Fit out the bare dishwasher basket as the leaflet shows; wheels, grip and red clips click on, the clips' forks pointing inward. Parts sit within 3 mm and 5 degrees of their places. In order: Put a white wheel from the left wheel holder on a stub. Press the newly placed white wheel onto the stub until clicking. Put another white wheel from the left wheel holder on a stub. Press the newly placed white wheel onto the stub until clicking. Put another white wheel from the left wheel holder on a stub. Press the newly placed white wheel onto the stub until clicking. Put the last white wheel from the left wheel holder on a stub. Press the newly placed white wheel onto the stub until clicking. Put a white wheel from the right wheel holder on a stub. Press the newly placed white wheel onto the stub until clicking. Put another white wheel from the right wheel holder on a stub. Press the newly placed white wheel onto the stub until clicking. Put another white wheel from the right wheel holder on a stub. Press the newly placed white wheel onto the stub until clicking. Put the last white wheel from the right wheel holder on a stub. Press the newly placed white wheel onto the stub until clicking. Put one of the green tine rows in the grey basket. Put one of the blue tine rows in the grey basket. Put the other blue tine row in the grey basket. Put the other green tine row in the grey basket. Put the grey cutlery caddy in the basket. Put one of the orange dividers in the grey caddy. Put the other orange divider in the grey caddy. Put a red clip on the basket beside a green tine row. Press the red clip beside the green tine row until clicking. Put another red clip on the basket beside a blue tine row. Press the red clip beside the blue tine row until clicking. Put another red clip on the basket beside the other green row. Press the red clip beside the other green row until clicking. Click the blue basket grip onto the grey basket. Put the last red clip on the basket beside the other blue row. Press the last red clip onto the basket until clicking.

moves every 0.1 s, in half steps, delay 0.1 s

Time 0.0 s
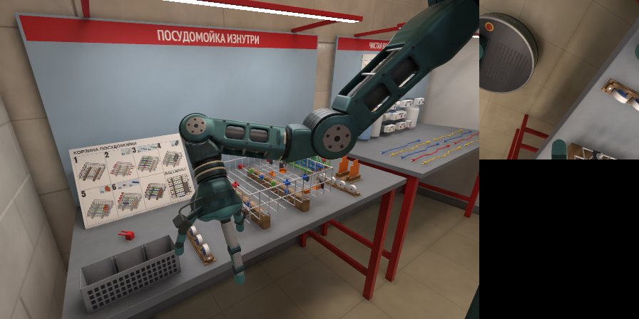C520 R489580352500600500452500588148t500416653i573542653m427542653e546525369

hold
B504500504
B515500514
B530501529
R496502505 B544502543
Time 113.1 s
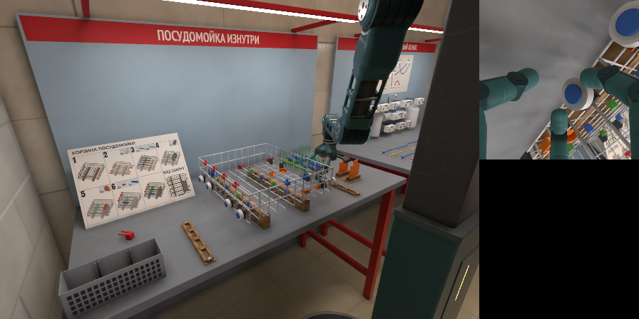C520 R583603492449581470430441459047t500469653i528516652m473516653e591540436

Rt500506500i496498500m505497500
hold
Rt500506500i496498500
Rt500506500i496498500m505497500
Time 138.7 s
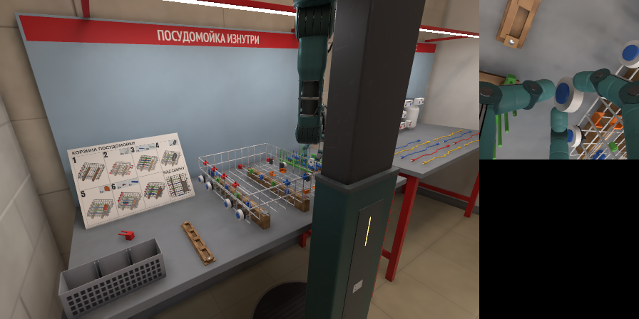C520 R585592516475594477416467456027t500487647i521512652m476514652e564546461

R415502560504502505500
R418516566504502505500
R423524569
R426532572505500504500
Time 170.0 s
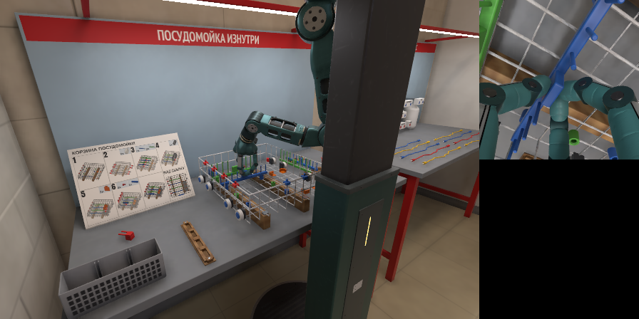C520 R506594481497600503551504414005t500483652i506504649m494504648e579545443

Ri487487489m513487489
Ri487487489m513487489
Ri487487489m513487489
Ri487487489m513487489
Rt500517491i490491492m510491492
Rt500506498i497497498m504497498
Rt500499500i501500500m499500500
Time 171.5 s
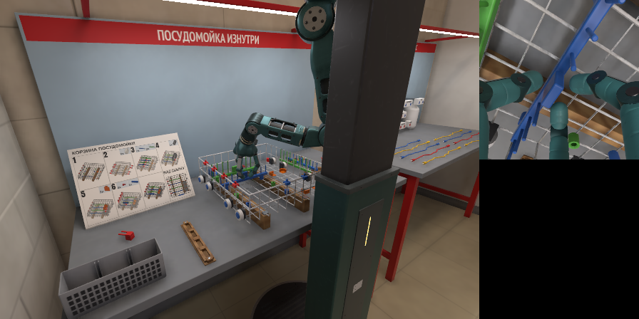C520 R506595481497600503551504414032t500473652i520511651m480511651e579545443

R500476500
R502454501498502499500t500501500
R511442511498512499500
R525442527500522500500t500501500
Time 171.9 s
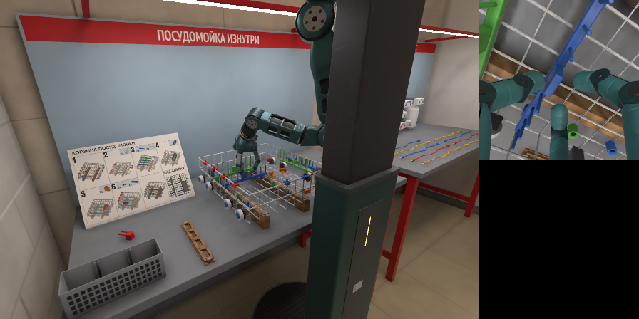C520 R507587482497600502548503412033t500475653i521512652m479512652e577545443

R538450542500532500500
R547460550498536499500
R554470557498538499500
R559474561498538499500
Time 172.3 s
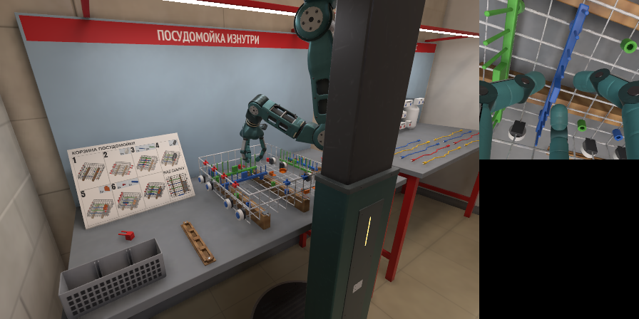C520 R516578492497600502525503403033t500476653i521512652m479512652e574545441

R562478564501538498500
R565482566501536498500
R567484567501536498500
R568486568500538500500
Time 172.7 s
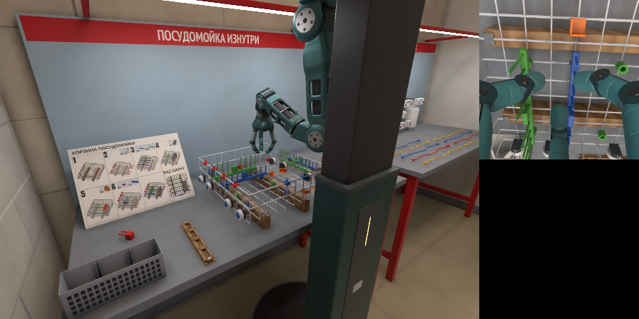C520 R530574505498600502498502400033t500476653i521512652m479512652e567546440

R570490570500538497500
R572492571500538497500
R573496572501538498500
R573500572500538500500
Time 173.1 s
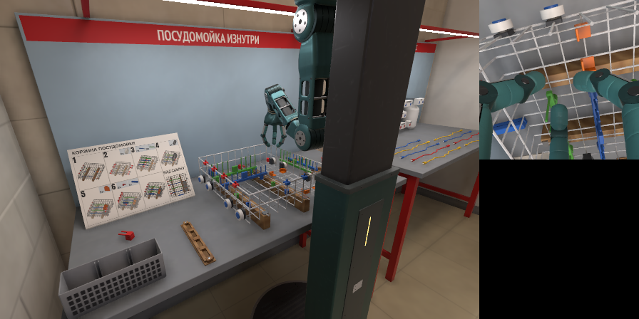C520 R545572520498600502470501405033t500476653i521512652m479512652e561547448

R574506571498538499500
R574514571500538497500
R574524571501536498500
R570532570501536498500
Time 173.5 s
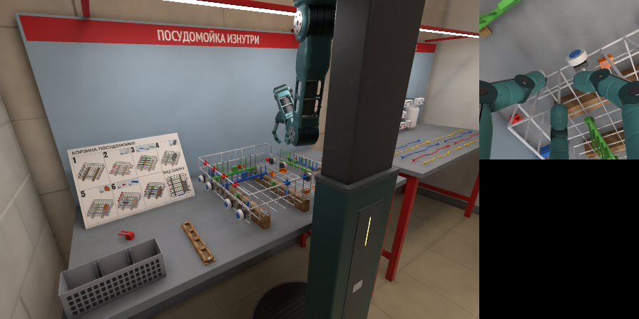C520 R561575535499600501446500416033t500476653i521512652m479512652e559546460

R571540568500538497500
R570546567500538497500
R568552566500536500500
R565556563500536500500
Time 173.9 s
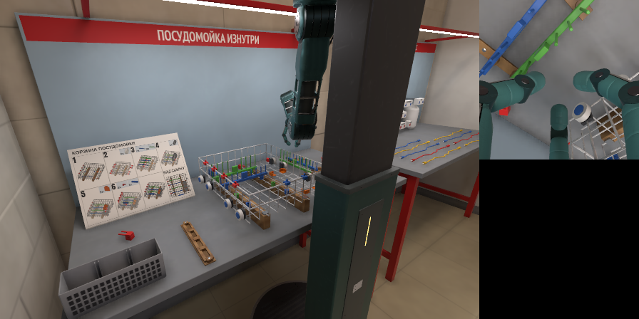C520 R576584549499600500425499434033t500476653i521512652m479512652e561544473

R554552555500532497500
R541544542500526497500
R523528523501516498500
hold
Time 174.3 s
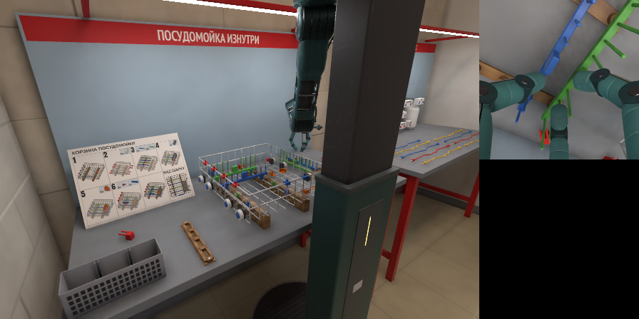C520 R585593558499600499414499449033t500476653i521512652m479512652e564540483

hold
hold
hold
R499500502
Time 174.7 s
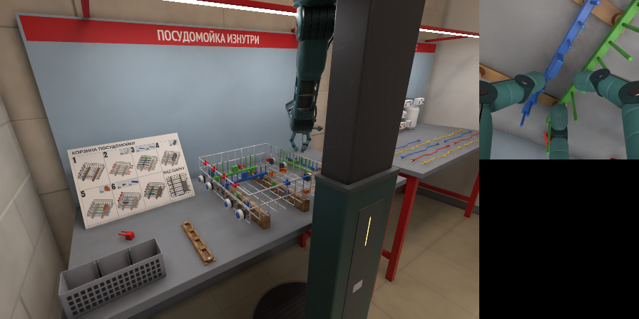C520 R585593557500600500414500450033t500476653i521512652m479512652e563540483

R499514502
R499540502
R500556500
R500556500500498500500
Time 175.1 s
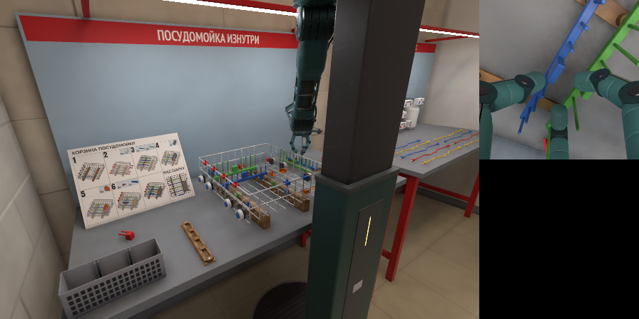C520 R585600558500600500414500449033t500476653i521512652m479512652e563540483

R500546500
R500536500
R500522500
hold
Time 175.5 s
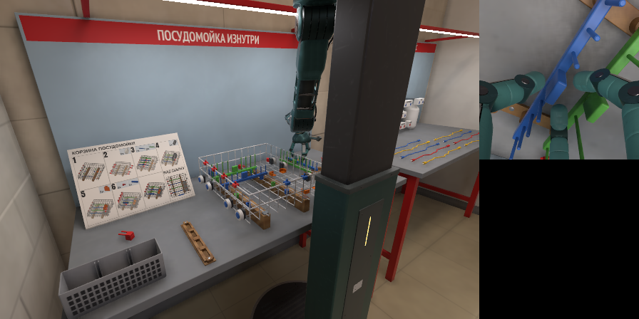C520 R585608558500600500414500449033t500476653i521512652m479512652e563540484

hold
R498500499
Rt500506500i495497500m504498500
Rt500512500i490494500m509495500
Ri490494500m510494500
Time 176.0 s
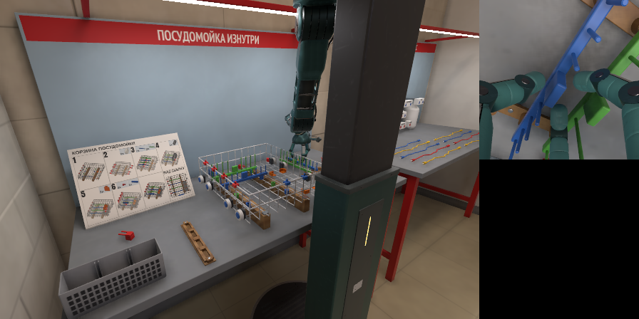C520 R585608558500600500414500449028t500478653i520511653m480512652e563540484

Rt500506500i495497500m504498500
Rt500500499i500500499m502499500
Rt500510495i490494494m509495495
Rt500518490i480488487m518489488
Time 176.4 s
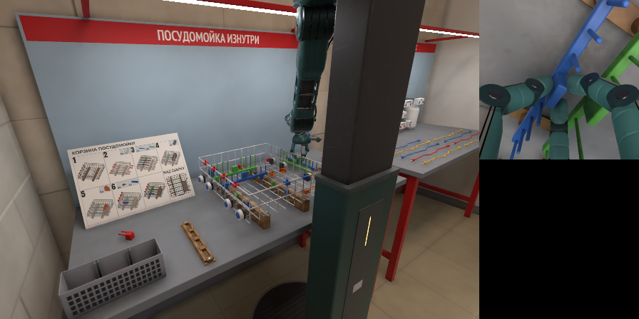C520 R585608558500600500414500449016t500484653i514508653m486508653e563540484

Rt500524487i474485482m525486482
R500496500t500524486i478487484m521488485
R500490500t500524487i481488487m517490489
R500484500t500525486i484489488m514490490
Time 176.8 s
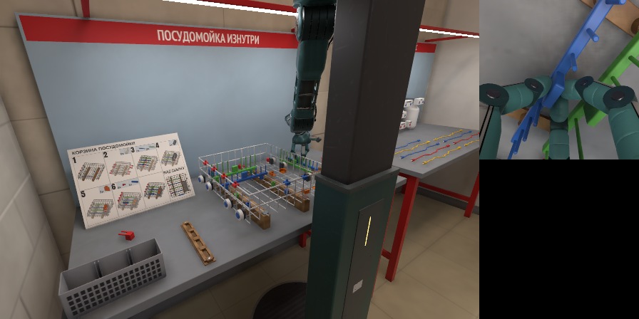C520 R585608558500600500414500449005t500483653i507504649m493504649e563540484

R500480500i485489489m514490490
R500478500i485489489m513490490
R500476500i485488488m513489490
R500480500t500526485i486488488m513489490
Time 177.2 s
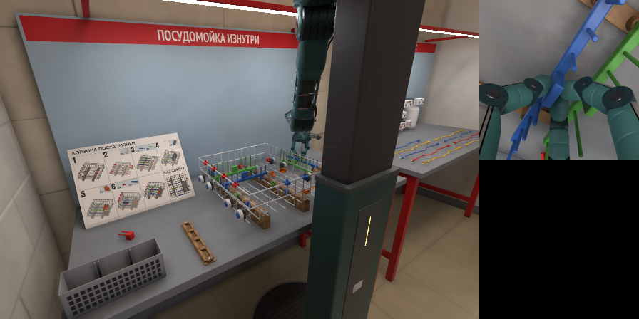C520 R585604558500600500414500449005t500483653i507504650m493504649e563540483

Ri486487489m512489490
Ri487487489m512488490
Ri487486489m511488491
Ri487486489m511487491
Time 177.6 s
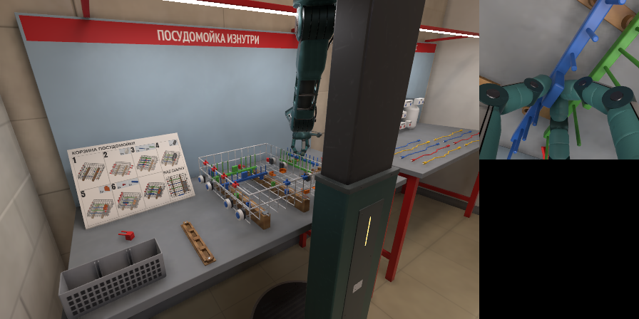C520 R585602558500600500414500449005t500483653i507504650m493504649e563540483

R502478497501498498500i488486489m511487491
R505442491504492498500t500527484i488486489m510487491
R499414482506486499500i488485489m510487491
R486402469506480499500i489485490m509487491
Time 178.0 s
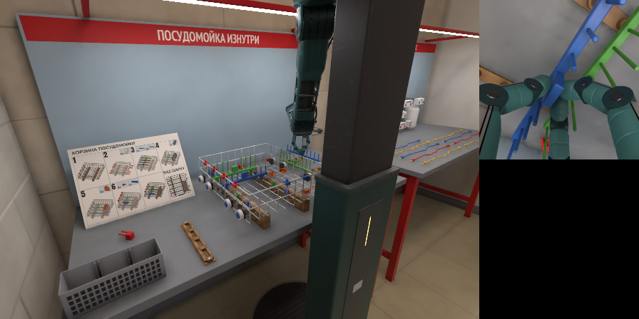C520 R585592556501600503417502444005t500483653i507504650m493504649e563541479

R470402457504476498500i489485490m509487491
R453414443501474498500i489485490m509486492
R441428436501472498500i490485490m508486492
R432440432501472498500t500527483i490485490m508486492
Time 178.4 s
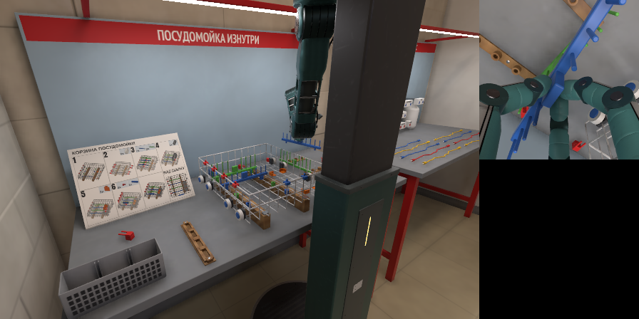C520 R577573545502600506428505430005t500484653i507504650m493504649e561544470

R424450428498470499500i491484490m507486492
R421462426498470499500t500528483i491484490m507486492
R419472422497470498500i491484491m507486493
R419484419497470498500i492484491m506486493
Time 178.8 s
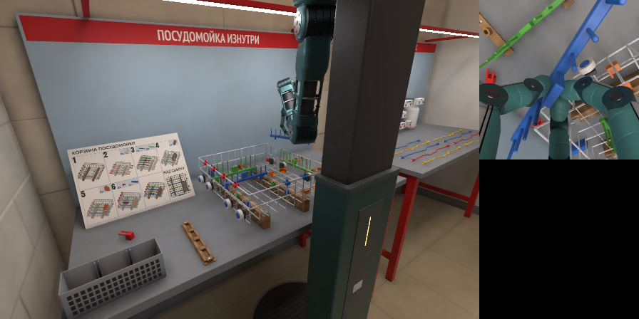C520 R561564530502600506445507417005t500484653i507504650m493504649e559546458

R419494419495470496500i492484491m506486493
R420502417495470496500i493484491m505486493
R422508414496468495500t500528483i493484492m505486494
R425514411496468495500i493484492m505485494
